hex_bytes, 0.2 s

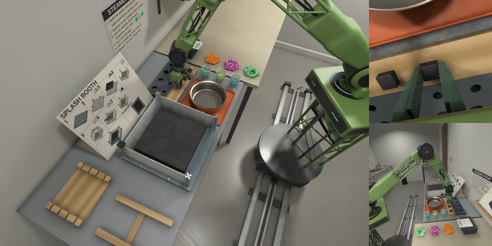R -15 910 822, 0 100 0, -43 0 -90, 27. Base. Camera 938, 1 84 54, 100 -2 0

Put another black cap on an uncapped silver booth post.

800800800800800800FFF800800800
